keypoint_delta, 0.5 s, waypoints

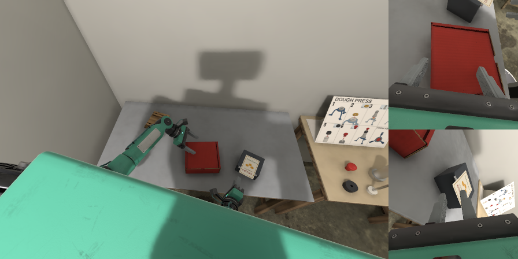R 206 814 249, 40 39 83, 36 -90 25, 26. L 1 809 451, 74 64 -19, -17 -10 -98, 91. Base. Camera 917, 0 83 56, 100 0 0

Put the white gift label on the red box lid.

R534512507525481501507476502 L517449467520517553480497542 B500500500
